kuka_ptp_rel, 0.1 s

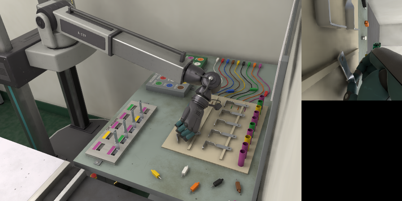R joints 6 79 308 -53 -94 50, 748 -230 808, -62 -28 -73, 40 -92 1, 0, tips 18 41 103, 20 52 101, 7 33 78, -8 29 72, -16 30 62. Torso joints 619. Base. Camera 1052 -941 1517, -41 71 -57, 89 45 -7

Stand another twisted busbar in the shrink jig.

PTP_REL {A1 0.05, A2 0.20, A3 -1.1, A4 -0.02, A5 -0.08, A6 -0.19}
SET_middle({middle_x -0.8, middle_y -0.1, middle_z -1.2})
SET_ring({ring_x 0.1, ring_y -0.3, ring_z -1.1})
